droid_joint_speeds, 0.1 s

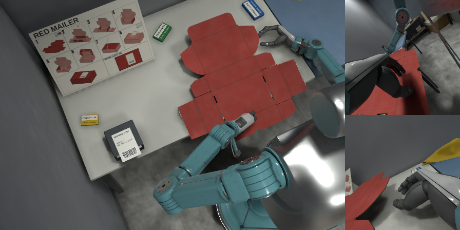R joints 30 15 -4 50 112 -45 -30, 609 -197 806, 25 93 -26, 97 -23 10, 26, tips 16 23 125, 21 63 125, 4 65 125. L joints 25 51 -67 124 45 -28 -12, 293 55 787, 9 -29 -95, -28 91 -31, 44, tips 15 -17 124, 21 -77 125, 4 -77 125. Torso joints 301. Base. Camera 19 512 2122, 31 -14 -94, -42 -91 0

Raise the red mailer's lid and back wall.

[0.01, 0.00, 0.00, -0.01, 0.00, 0.00, -0.01, 0.83, -0.005, 0.015, 0.000, 0.000, -0.015, 0.000, 0.000, -0.015, 0.000, 0.00, 0.00, 0.00, 0.00, 0.01, 0.00, 0.00, 0.53, 0.000, 0.000, 0.000, 0.000, 0.000, 0.000, 0.000, 0.000, 0.000, 0.000, 0.000, 0.000, 0.00]
